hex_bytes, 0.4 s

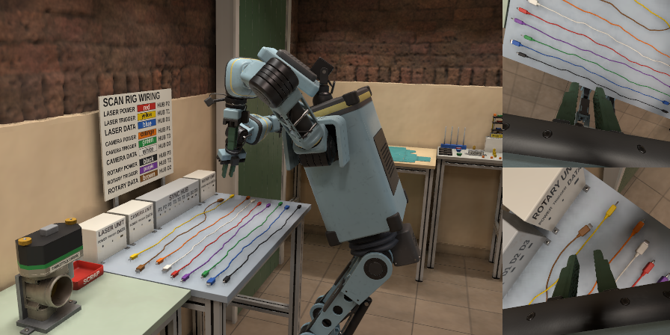R -95 494 1986, -19 91 37, 88 0 47, 22. L -57 280 1513, -8 100 5, 19 -4 98, 22. Base. Camera 1454, 0 23 97, 100 -1 0

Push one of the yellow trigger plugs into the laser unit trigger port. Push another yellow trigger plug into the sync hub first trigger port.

800800800800800800CC899856780C7A59075AECC8800800800
